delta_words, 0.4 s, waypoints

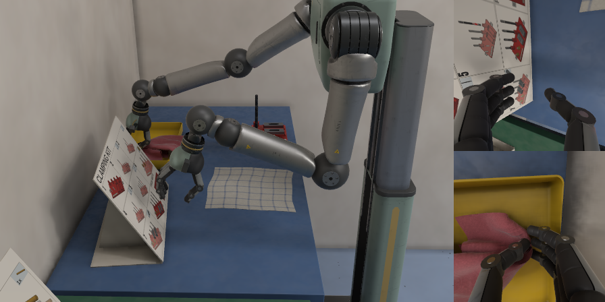R -356 815 1735, -20 98 1, -98 -20 5, 0, tips 0 -8 144, 23 6 146, 0 10 147, -23 5 146. L -152 713 1220, -33 94 3, 94 33 -6, 50, tips 0 35 145, 23 -33 147, 0 -33 147, -23 -33 147. Base. Camera 1699, -1 43 90, 100 2 0

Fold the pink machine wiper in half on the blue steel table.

R left 4 up 2 tipaway 0 open 20t500488501i500512501m500508499r500513501 L right 1 tipaway 0 open 1t500500500i500500500m500500500r500500500 B500500500
